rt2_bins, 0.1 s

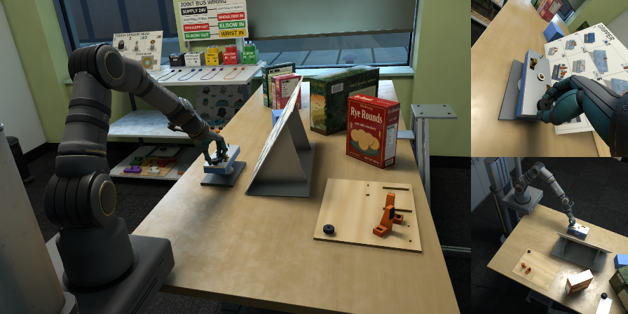R 571 -63 92, 0 0 -100, 84 -54 -1, 21, tips 13 21 105, 20 55 106, 5 55 106. Base. Camera -431 -480 586, 86 30 -41, 29 -95 -9

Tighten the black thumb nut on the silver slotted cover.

0 128 128 128 128 128 128 245 130 136 123 127 124 126 128 123 126 128 128 128
